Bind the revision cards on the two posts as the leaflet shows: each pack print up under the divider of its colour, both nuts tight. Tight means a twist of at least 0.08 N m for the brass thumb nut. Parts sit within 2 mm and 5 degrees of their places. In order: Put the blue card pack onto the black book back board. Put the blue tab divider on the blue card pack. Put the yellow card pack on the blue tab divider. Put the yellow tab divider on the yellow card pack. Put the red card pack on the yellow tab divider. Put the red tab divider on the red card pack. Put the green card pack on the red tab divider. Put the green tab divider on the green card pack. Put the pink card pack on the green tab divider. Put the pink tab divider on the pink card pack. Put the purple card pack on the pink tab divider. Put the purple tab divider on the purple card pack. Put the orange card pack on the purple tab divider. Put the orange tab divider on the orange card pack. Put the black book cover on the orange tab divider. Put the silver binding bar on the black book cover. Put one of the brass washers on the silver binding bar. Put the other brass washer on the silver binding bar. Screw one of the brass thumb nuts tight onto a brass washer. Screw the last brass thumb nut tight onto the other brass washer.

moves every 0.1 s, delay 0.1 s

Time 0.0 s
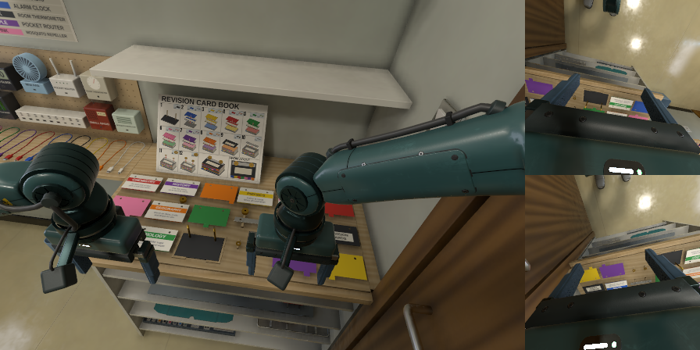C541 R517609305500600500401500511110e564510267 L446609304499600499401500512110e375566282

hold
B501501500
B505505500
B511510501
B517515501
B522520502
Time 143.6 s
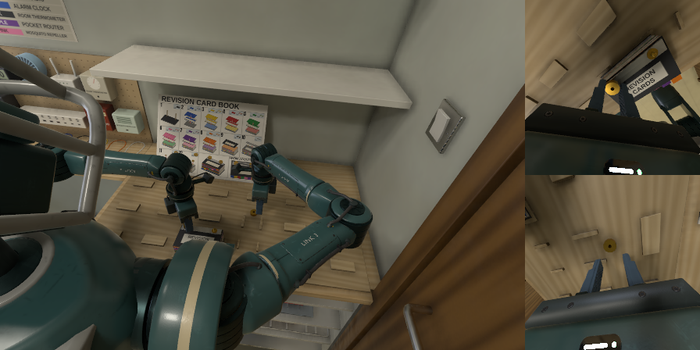C541 R508666394500600500511500599036e550605333 L455660368500600499519499402024e380605373

L500500500500558499500
L500500500500557500500
L500500500501557500500
L500500500501557500500
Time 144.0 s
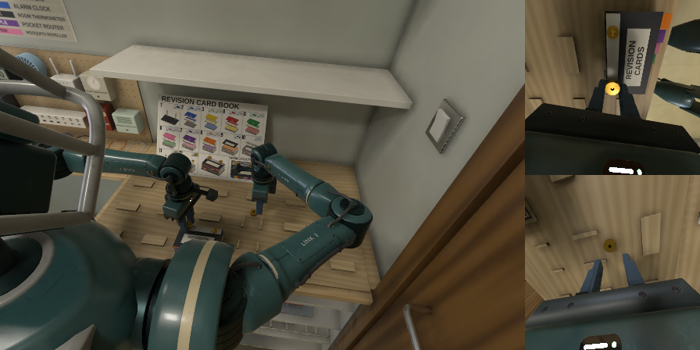C541 R508666394500600500511500599036e550605333 L455660368500600499448499415024e380603373

L500500500500557500500
L500500500500558500500
L500500500500558499500
L500500500500558500500
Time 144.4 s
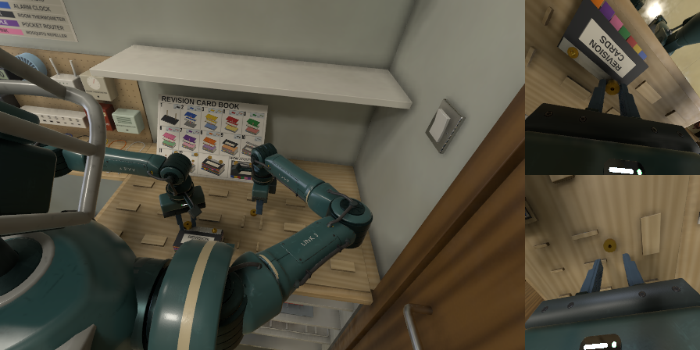C541 R508666394500600500511500599036e550605333 L455660368500600500402500482024e379602373

L500500500500557500500
L500501500500557500500
L500501500500557500500
L500501500500557500500
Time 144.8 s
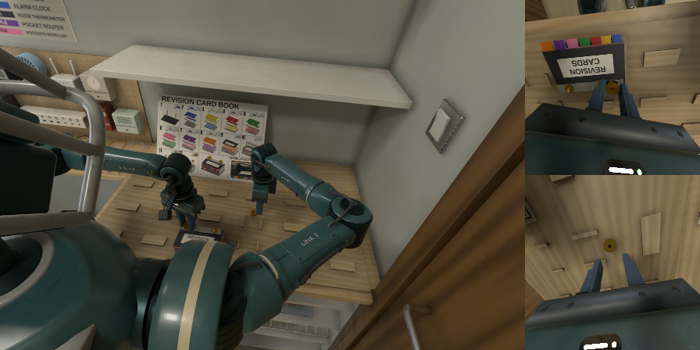C541 R508666394500600500511500599036e550605333 L455660368500600499421500561024e380601373

L501501500500557499500
L501501500500554499500
L501500500500534500500
L500500500500513500500
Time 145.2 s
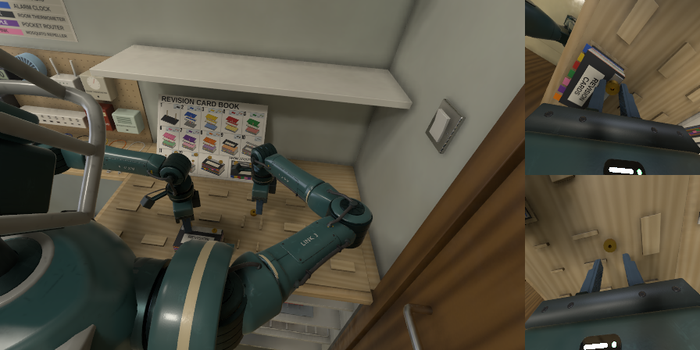C541 R508666394500600500511500599036e550605333 L455660368500600499487501599024e380600373

hold
hold
L501500500500499500510
L501500500500500500508
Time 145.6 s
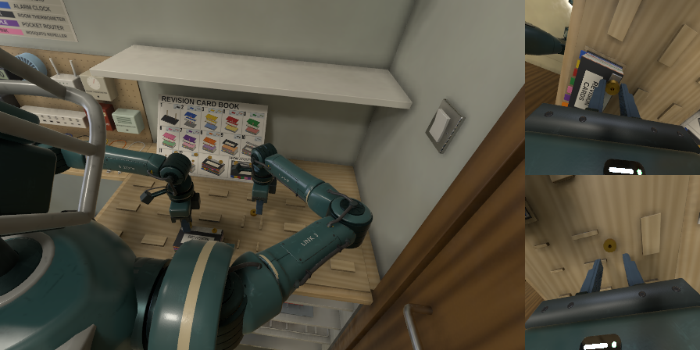C541 R508666394500600500511500599036e550605333 L455660368500600499491501600024e380600373

hold
hold
L499500500500496500500
L499500500500476500500
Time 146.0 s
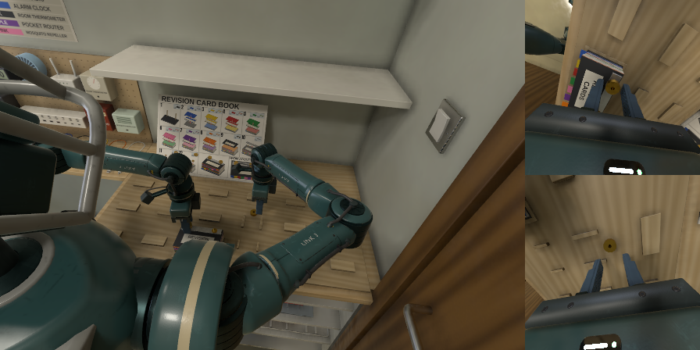C541 R508666394500600500511500599036e550605333 L455660368500600499491501600032e380600373

L500500500500455500500
L500500500500445500500
L500500500500443500500
L500500500500443500500
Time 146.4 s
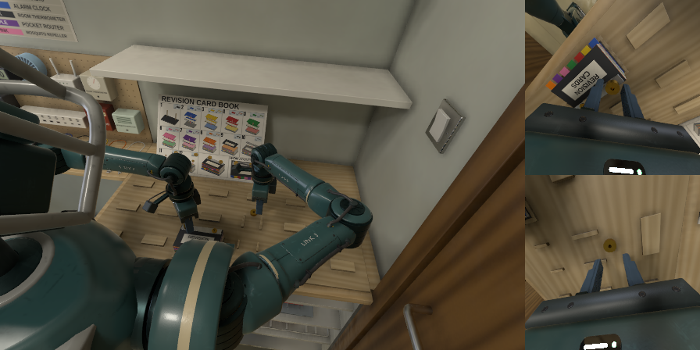C541 R508666394500600500511500599036e550605333 L455660368500600500434500575032e379601373

L500500500500443500500
L500501499499443500500
L500501499499443500500
L500500500500442500500
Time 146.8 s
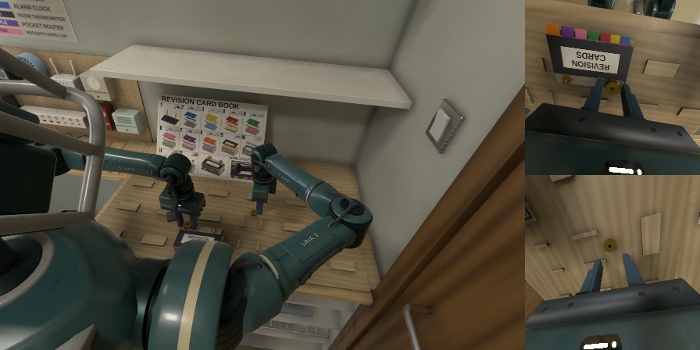C541 R508666394500600500511500599036e550605333 L455660368500600499400500491032e379602373

L500499501500442500500
L500500500500443500500
L500500500500443500500
L500500500499443500500
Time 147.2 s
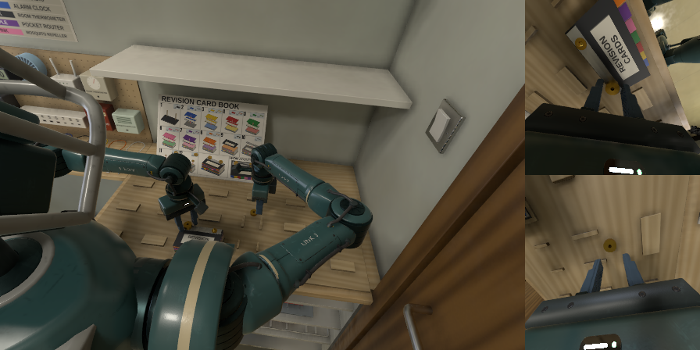C541 R508666394500600500511500599036e550605333 L455660368500600500441500419032e379603373

L500500500499443500500
L500500500500442501500
L500500500500442501500
L500500500500442500500
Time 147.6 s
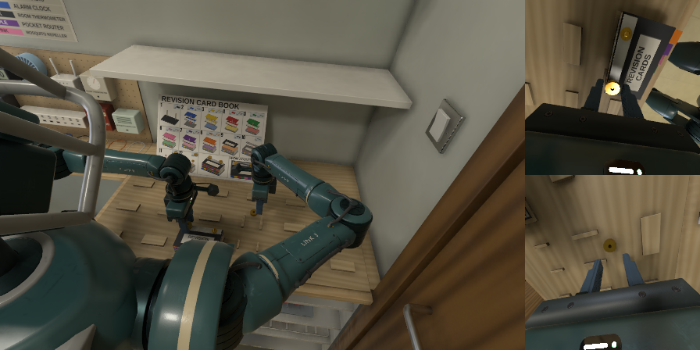C541 R508666394500600500511500599036e550605333 L455660368500600500510500400032e380604373

L500500500500443500500
L500500500500443500500e500509499
Re501497499 L500500500500442500500
L500501500500442500500
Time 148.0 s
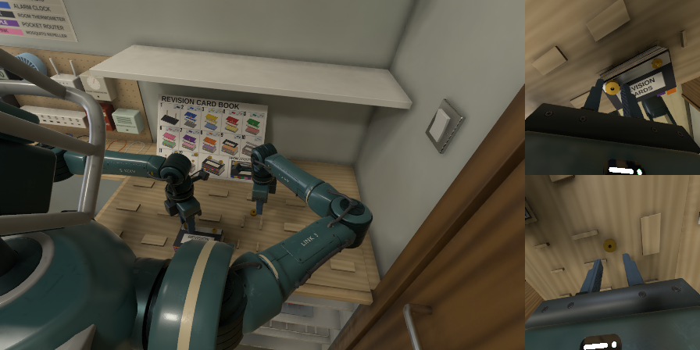C541 R508666394500600500511500599036e550604333 L455660368500600499580500440032e379607372

L500500500500443500500
L500500500499443500500
L500500500500443500500
L500500500500443501500
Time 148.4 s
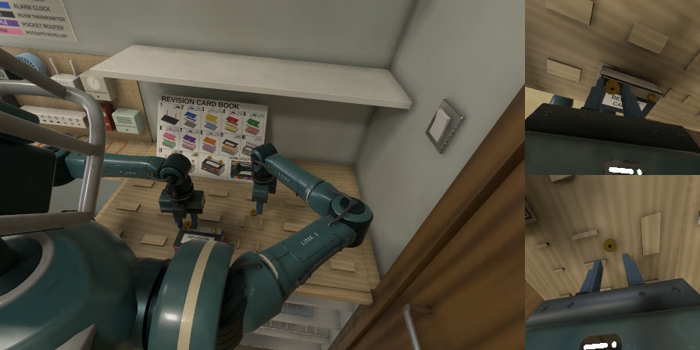C541 R508666394500600500511500599036e550604333 L455660368500600499598500520032e379610372

L500500500500447501500
L500500500500465500500
hold
hold
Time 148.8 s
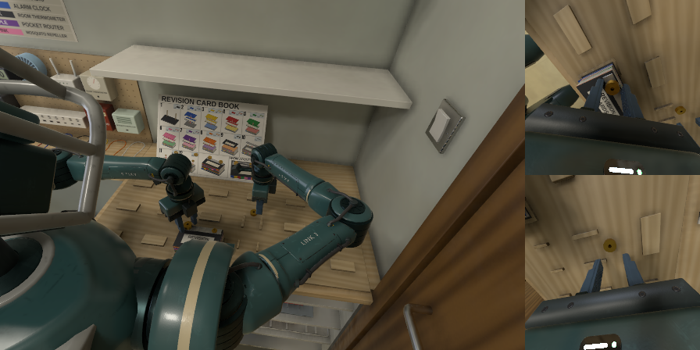C541 R508666394500600500511500599036e550604333 L455660368500600500568500573032e380611372

L500500500500500500487
hold
hold
hold
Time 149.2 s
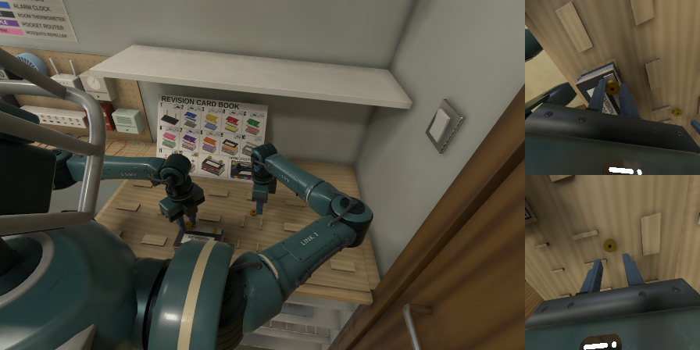C541 R508666394500600500511500599036e550604333 L455660368500600500568500573024e380611372

L500500500500504500500
L500500500500524500494
L500500500500545500500
L500500500500555500500
